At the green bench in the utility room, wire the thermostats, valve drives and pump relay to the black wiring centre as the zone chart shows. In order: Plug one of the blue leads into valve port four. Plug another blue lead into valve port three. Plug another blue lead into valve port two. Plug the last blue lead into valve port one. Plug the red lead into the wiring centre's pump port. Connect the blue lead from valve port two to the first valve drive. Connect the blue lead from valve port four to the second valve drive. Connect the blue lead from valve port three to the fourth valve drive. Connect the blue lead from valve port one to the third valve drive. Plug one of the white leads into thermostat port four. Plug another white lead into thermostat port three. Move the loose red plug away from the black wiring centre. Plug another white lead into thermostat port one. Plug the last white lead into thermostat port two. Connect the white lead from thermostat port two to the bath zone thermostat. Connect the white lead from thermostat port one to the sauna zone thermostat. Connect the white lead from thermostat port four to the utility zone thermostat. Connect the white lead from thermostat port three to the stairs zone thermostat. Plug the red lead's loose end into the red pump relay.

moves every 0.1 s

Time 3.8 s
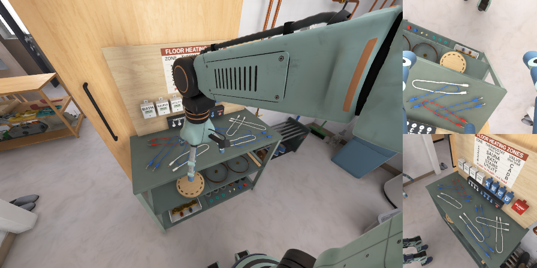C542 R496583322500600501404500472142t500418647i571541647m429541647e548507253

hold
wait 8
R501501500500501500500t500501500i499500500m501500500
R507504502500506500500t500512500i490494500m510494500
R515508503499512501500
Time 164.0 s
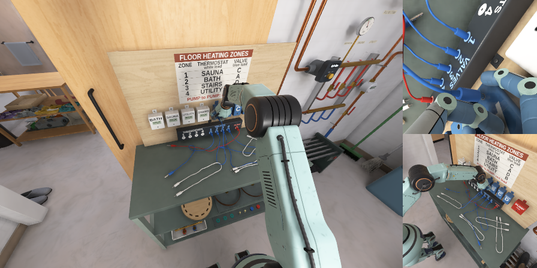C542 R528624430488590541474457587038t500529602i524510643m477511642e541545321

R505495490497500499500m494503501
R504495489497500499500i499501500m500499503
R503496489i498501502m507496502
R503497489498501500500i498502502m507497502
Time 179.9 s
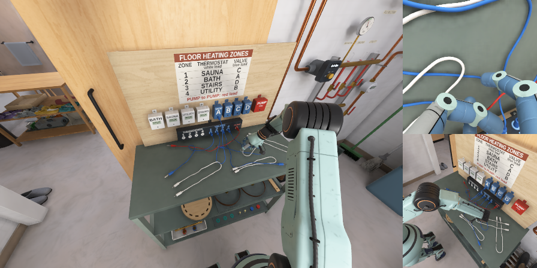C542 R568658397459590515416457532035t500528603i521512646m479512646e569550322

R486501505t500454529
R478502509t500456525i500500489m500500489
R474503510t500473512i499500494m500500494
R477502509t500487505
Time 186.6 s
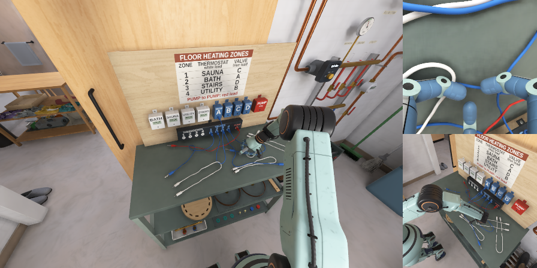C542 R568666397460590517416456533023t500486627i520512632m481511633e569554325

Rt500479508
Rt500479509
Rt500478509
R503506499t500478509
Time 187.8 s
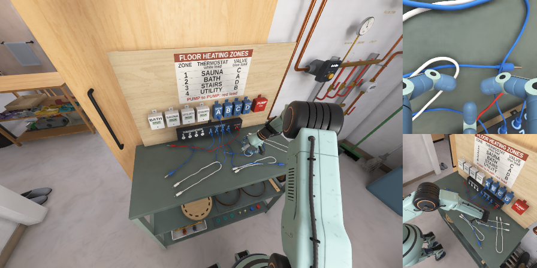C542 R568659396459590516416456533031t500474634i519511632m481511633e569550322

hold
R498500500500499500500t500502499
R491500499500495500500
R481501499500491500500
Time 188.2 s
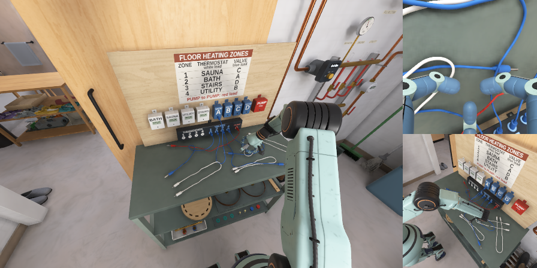C542 R566659396458590515416456530028t500478633i519511632m481511633e568550322

R471502499500486500500
R465502499500483500500
R470501498499485500500
R478501499499489500500
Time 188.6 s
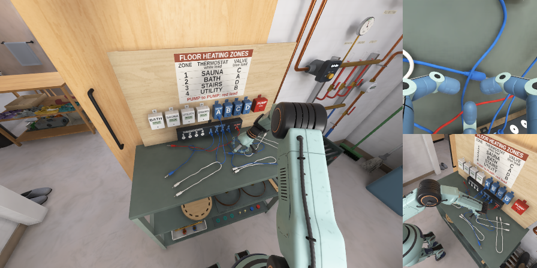C542 R552659395456590504411456510028t500478633i519511632m481511633e562552324

R489501500
R497501499500498500500
R500500499
hold
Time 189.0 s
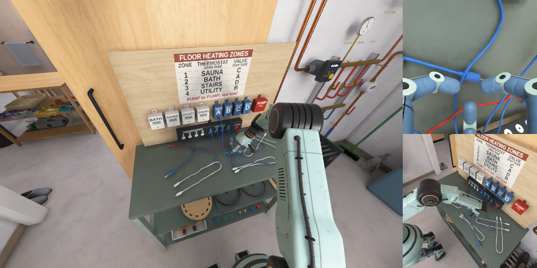C542 R550659395456590503410456506028t500478633i519511632m481511633e561552325

Rt500511502
Rt500509505
Rt500515497
Rt500519489
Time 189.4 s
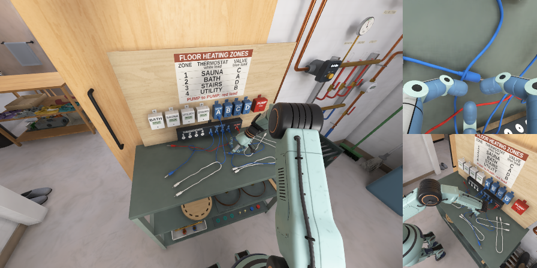C542 R550659395456590503410456507020t500491634i519511632m481511633e561552325

Rt500519489
Rt500518487
Rt500516485
Rt500515484
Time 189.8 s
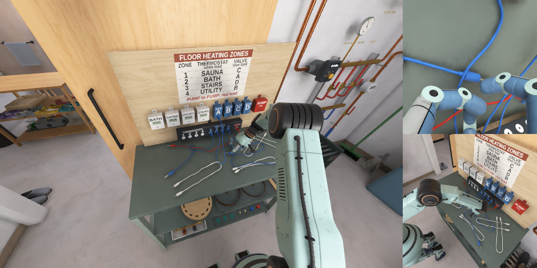C542 R550659395456590503410456507023t500514616i519511632m481511633e561552325

Rt500513485
Rt500511487
hold
hold
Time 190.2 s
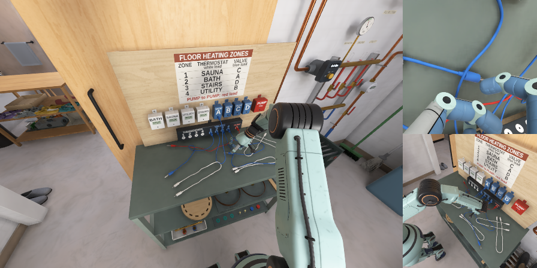C542 R550659395456590503410456507032t500527601i519511632m481511633e561552325

R495504500501501500500
R491509499501502500500t500501500
R490512499500503500500t500501501
R491513499t500501502
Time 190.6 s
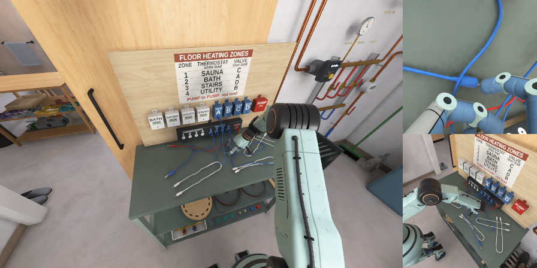C542 R547663395456590505411456509032t500528601i519511632m481511633e560553326

R495513499500501500500
R499511499
R503509500
R506506500
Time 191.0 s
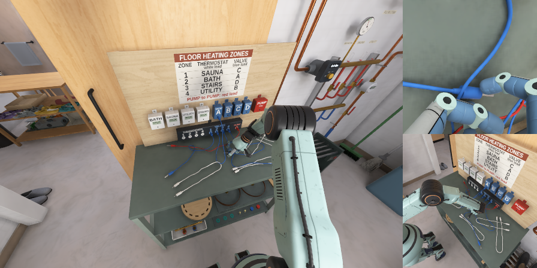C542 R547668395456590505411456510033t500529602i519511632m481511633e559555327

R508503499
R508501499
R505500499
R502500500
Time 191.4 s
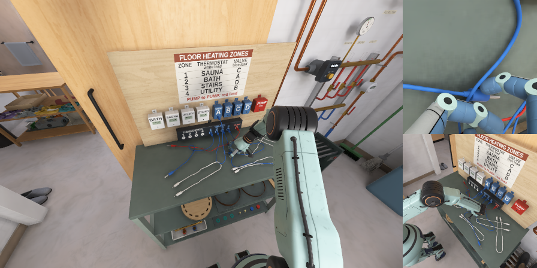C542 R549668394456590505411456509033t500529602i519511632m481511633e561556327

hold
hold
Ri493496502m507496502
hold
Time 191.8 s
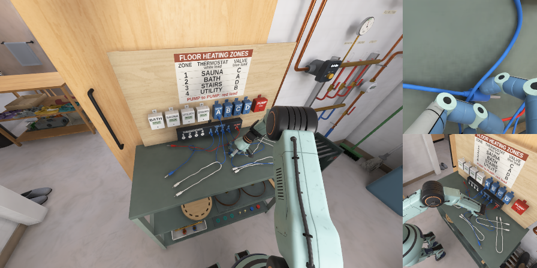C542 R550668395456590505411456509029t500529602i517510634m483510634e561556327

Ri492495499m509495499
Ri490494496m510494495
Ri489494494m510494494
Ri489495494
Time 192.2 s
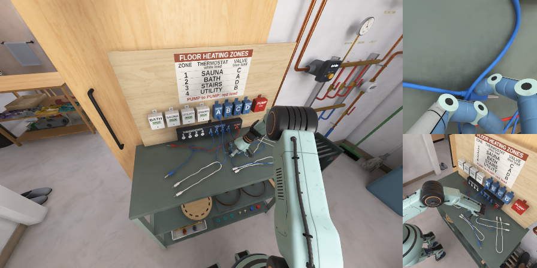C542 R549668395456590505411456509022t500529603i513505634m487505634e561556327

Rt500499498
Rt500499497i490498494m509498495
Rm509498496
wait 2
R504500499500507500500
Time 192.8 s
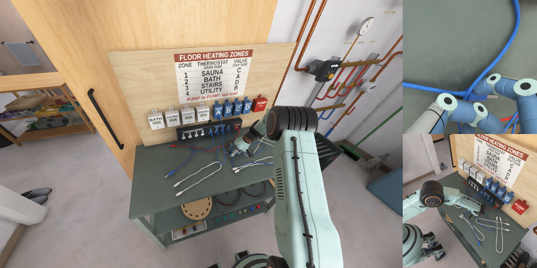C542 R549668395456590505411456509021t500528599i513504634m487505634e561556327

R507500498500514500500
R509498498500518500500
R509496498500520500500
R508489498500516500500
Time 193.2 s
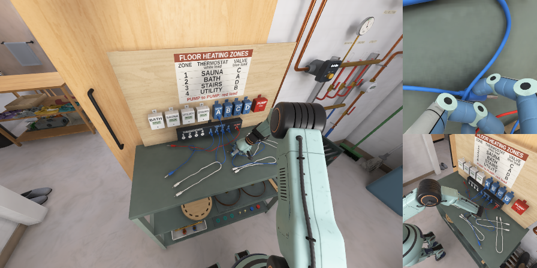C542 R553667394459590516416456531021t500527600i513504634m487505634e562551324

R506484498500511500500
R503482500500506500500
R501484500
R500490500
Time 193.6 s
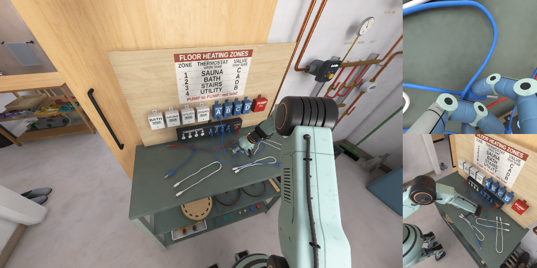C542 R554661394461590520420456540021t500528599i513504634m487504634e561545320

hold
hold
hold
hold
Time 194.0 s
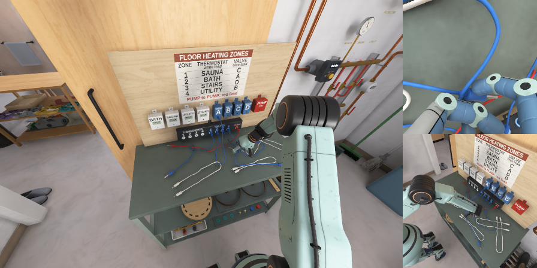C542 R554659394461590520420456540021t500528599i513504634m487504634e561545320

R501493501500503500500
R502484503500507499500
R503474505499511499500
R504467507499514499500
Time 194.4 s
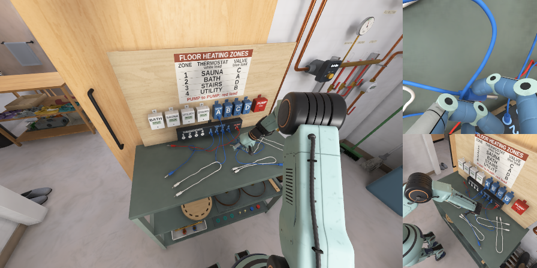C542 R555653395463590523423457547021t500528600i513504634m487504634e560541317

R504463510499517499500
R502463512499518499500
R497464517499518499500
R493468522499518498500
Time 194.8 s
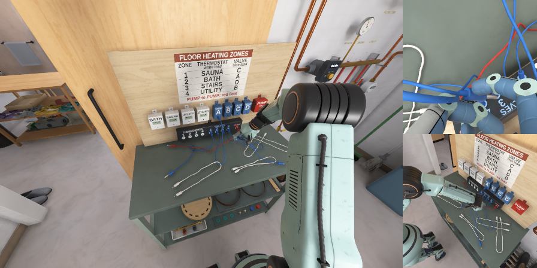C542 R556639400470591530436458564021t500528599i513504634m487504634e557533311

R489472526499519498500
R486475528499519499500
R484478529499518500500
R484480530499517500500
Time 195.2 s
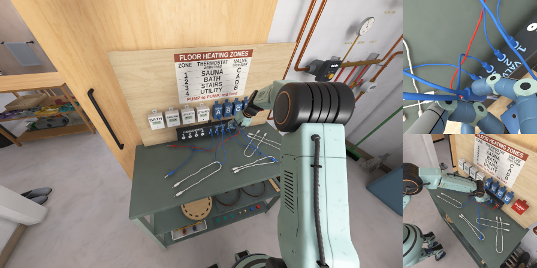C542 R551625413482592535458461582020t500527600i513504634m487504634e552534312

R485485529498516499500
R486491527499514499500
R490503518500509500500
R496512508
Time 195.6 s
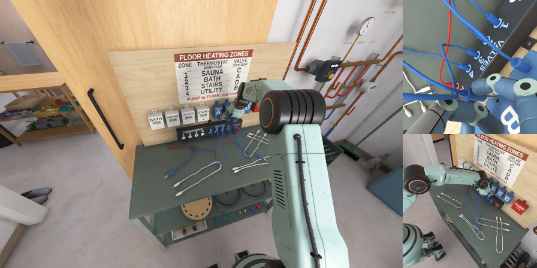C542 R546622423490593536474463589020t500528599i513504634m487504634e548540317

R499510502
hold
hold
hold
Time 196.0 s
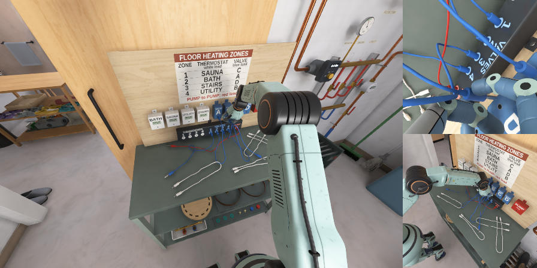C542 R545625424490593536475462589020t500528599i513504634m487504634e548541318

hold
hold
hold
hold
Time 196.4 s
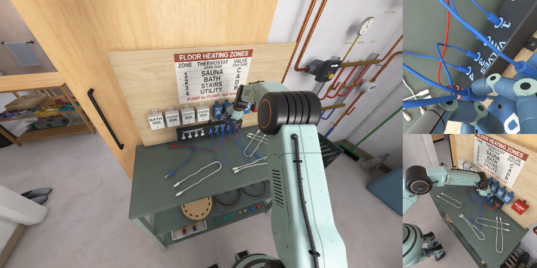C542 R545625424490593536475462589020t500528599i513504634m487504634e548541318

hold
hold
hold
hold
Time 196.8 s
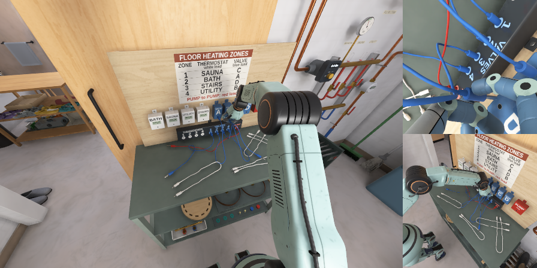C542 R545625424490593536475462589020t500528599i513504634m487504634e548541318

hold
hold
hold
hold
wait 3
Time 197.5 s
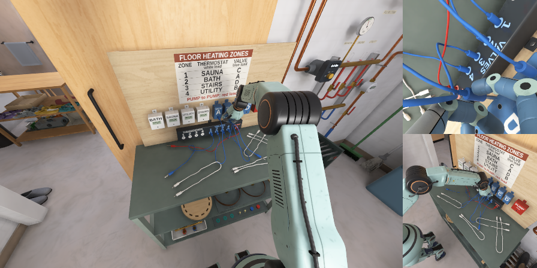C542 R545625424490593536475462589020t500528599i513504634m487504634e548541318

R503499504501499500500
R505498507503497501500
R506498508504496501500
R507498508503496501500
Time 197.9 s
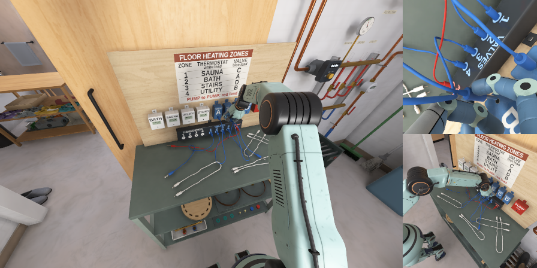C542 R547624426487591539472459587020t500528599i513504634m487504634e549542319

R505499505502498501500
hold
hold
hold
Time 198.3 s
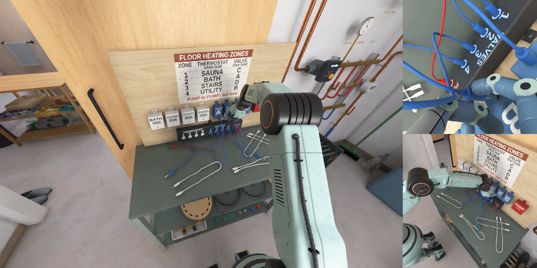C542 R548624428486590541471457585020t500527600i513504634m487504634e550543319

hold
hold
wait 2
R499500502499500499500
R499500503498500499500
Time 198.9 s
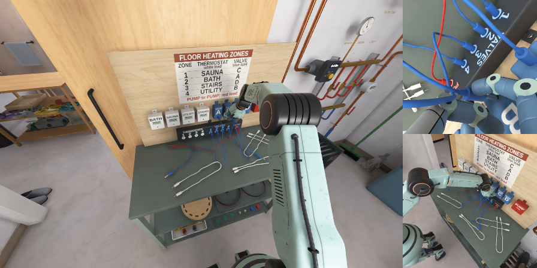C542 R548624428487591540470458586020t500528599i513504634m487504634e550543320

R498500505498500499500
R498500506
R498500505
R498500504
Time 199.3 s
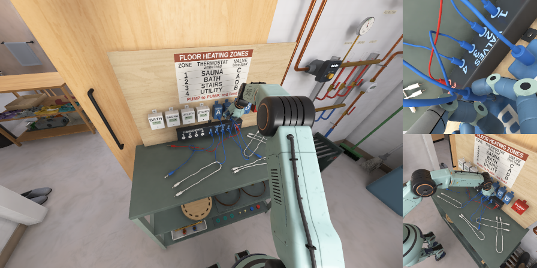C542 R547624430487591538470460586020t500527600i513504634m487504634e550546322

R498500504
R499501505
R500500506
R500499506
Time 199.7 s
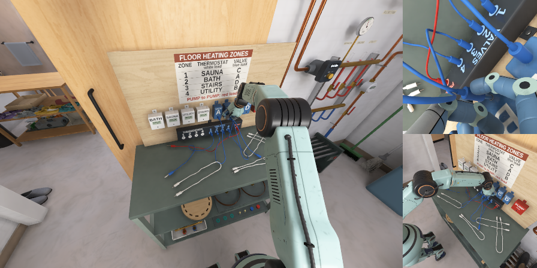C542 R547624432487591538470460586020t500528599i513502633m487501633e550548324

R499499506
R498499507
R497500507
R497501506
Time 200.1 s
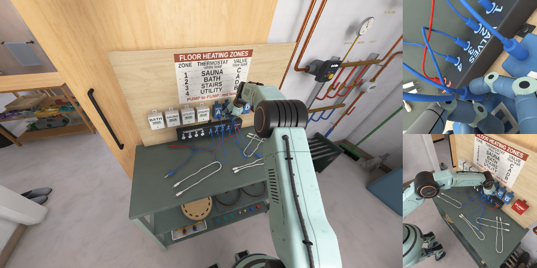C542 R546624434487591538470460587020t500527600i513501632m487500633e550550325

R498501506
R499501506
R499500506
hold
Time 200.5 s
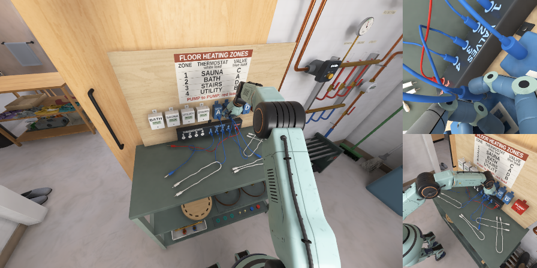C542 R546624435487591538470460586020t500528600i513499632m488499632e549551326

hold
hold
Rt500500501i508505501m492505501
Ri511512508m489512508
Rt500501502i509515508m491515508
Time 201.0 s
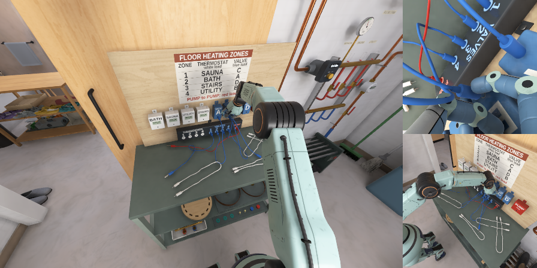C542 R546624436487591539470459586026t500528600i518504634m483504634e549552326

R500501500t500501502i507511506m492510506
Ri503503504m495508505
Rt500500498i502498503m496508504
Ri499494502m497507504
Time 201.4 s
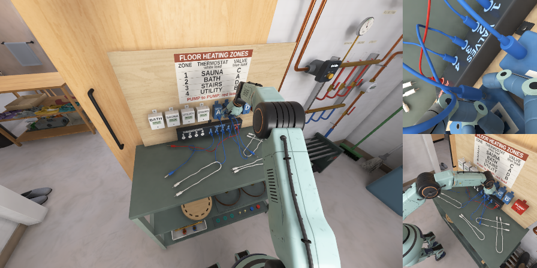C542 R546624435487591539471459586036t500528602i524513640m479509640e549551326

Rt500499498i500496503m496507504
Ri500499502m496508504
Ri501502501m494508504
Rt500500501m493509504
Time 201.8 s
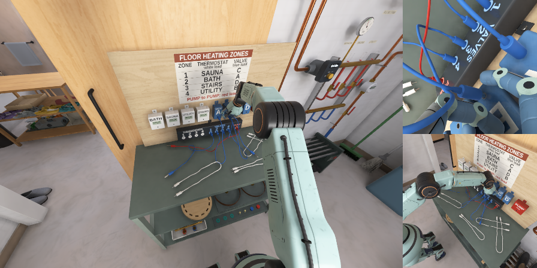C542 R546624435487591539471459587036t500528600i524510644m478510643e549551326

Rm491510503
Rt500501502m491510503
Rm491510501
Rm491509500
Rm492508499
R502499499499500500500m493508499
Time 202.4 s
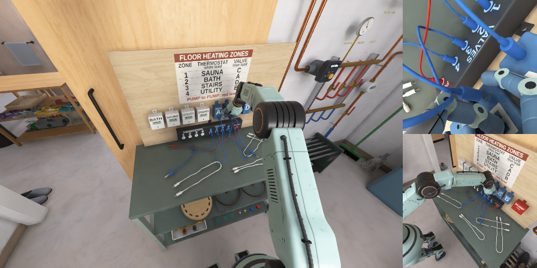C542 R546624435487591539471459587039t500529602i525511643m476511642e549551326

R503497494499501500500t500500501m492508501
R504495491498502500500m494507502
R503495489498502500500m498502503
R502496489498502499500i498501501m505496502
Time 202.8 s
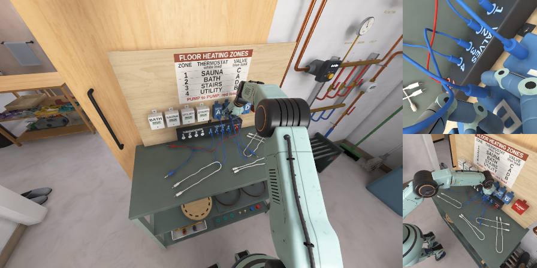C542 R547622431488592537473461588045t500529603i525511643m469518644e549547323

R502497489498502499500i498501502m507495502
R501498493i497501503m508495502
R501499498
hold
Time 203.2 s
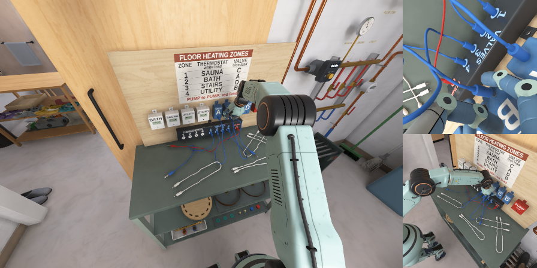C542 R547621428490593536475462589038t500529603i522512646m477513647e549545321

hold
hold
hold
hold
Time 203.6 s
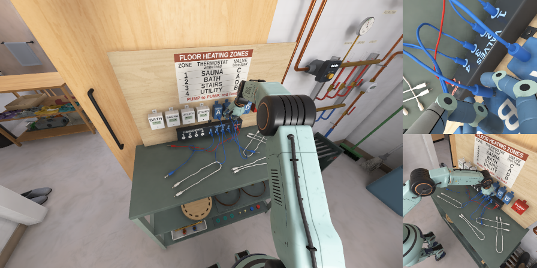C542 R547621428490593536475463589036t500529603i522512646m478512647e549545321

hold
hold
Ri493497500m507496500
Ri491495499m510495499
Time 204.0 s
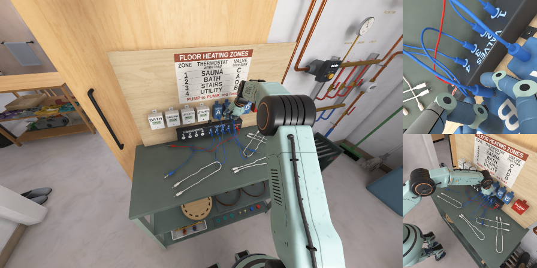C542 R547621428490593536475463589035t500529603i521512647m479512647e549545321

Ri490495499m510495499
Ri490494498m511494497
Ri489494497m511493496
Ri488494496m512493495
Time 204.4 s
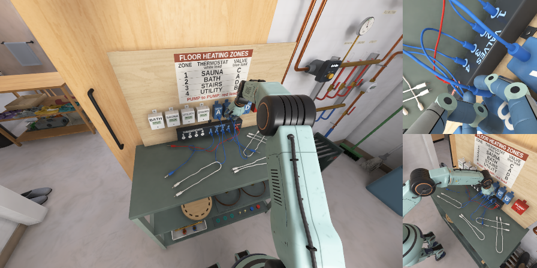C542 R547621428490593536475463589023t500529603i513507647m487507647e549545321

Rm511495495
Ri491496496m507501498
Ri495501498m504502499
Ri496502498m504503499
Rt500500499i496502499
hold
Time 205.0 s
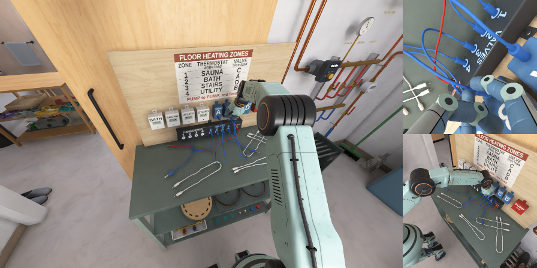C542 R547621428490593536475463589017t500529602i510503646m491503645e549545321

hold
R500499502
R501497503
R500497504
R499497505
